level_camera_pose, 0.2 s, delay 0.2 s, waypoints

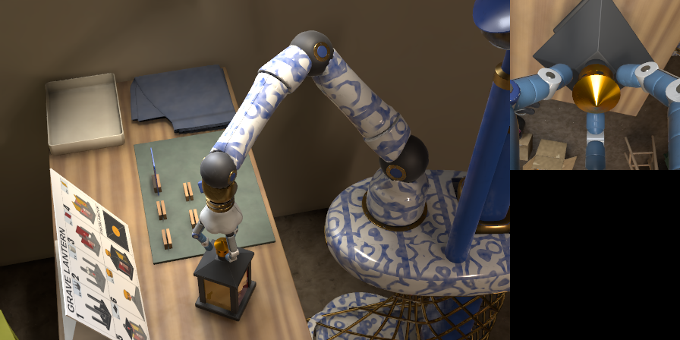R -82 1360 1056, 0 100 1, 100 0 -3, 44, tips 0 -30 147, 25 15 146, -26 15 146. Base. Camera 2384, -1 73 69, 100 1 0
R480840514500600501600500497044t500500500i500500500m500500500 B500500500

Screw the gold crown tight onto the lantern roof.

R480840514500600501600500496036t500505500i496498500m503498501
